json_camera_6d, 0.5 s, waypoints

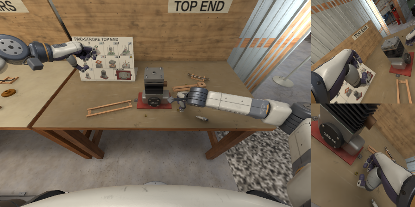R 141 17 665, 0 63 78, -10 -78 62, 12, tips 17 28 106, 18 66 107, 6 43 74, -10 40 66, -21 39 60. L -280 -176 500, 36 28 89, -61 79 0, 20, tips 17 -22 106, 17 -71 108, 6 -43 74, -10 -40 66, -21 -39 59. Base. Head 0 50. Camera 566, 0 -64 -77
{"right": {"position": [0.141, 0.017, 0.665], "rotation": [-0.995, 0.081, -0.062, -0.102, -0.776, 0.623], "gripper": 0.012, "thumb": [0.017, 0.028, 0.106], "index": [0.018, 0.066, 0.107], "middle": [0.006, 0.043, 0.074], "ring": [-0.010, 0.040, 0.066], "little": [-0.021, 0.039, 0.060]}, "left": {"position": [-0.280, -0.176, 0.500], "rotation": [0.703, 0.547, -0.453, -0.615, 0.789, -0.002], "gripper": 0.020, "thumb": [0.017, -0.022, 0.106], "index": [0.017, -0.071, 0.108], "middle": [0.006, -0.043, 0.074], "ring": [-0.010, -0.040, 0.066], "little": [-0.021, -0.039, 0.059]}, "base": [0.000, 0.000, 0.000], "head": [-0.001, 0.879]}

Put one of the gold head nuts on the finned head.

{"right": {"position": [0.141, 0.023, 0.673], "rotation": [-0.995, 0.081, -0.062, -0.102, -0.776, 0.623], "gripper": 0.013, "thumb": [0.017, 0.027, 0.106], "index": [0.018, 0.067, 0.107], "middle": [0.006, 0.043, 0.074], "ring": [-0.010, 0.040, 0.066], "little": [-0.021, 0.039, 0.059]}, "left": {"position": [-0.280, -0.176, 0.500], "rotation": [0.703, 0.547, -0.453, -0.615, 0.789, -0.002], "gripper": 0.020, "thumb": [0.017, -0.022, 0.107], "index": [0.016, -0.072, 0.107], "middle": [0.006, -0.043, 0.074], "ring": [-0.010, -0.040, 0.066], "little": [-0.021, -0.039, 0.059]}, "base": [0.000, 0.000, 0.000], "head": [-0.002, 0.879]}
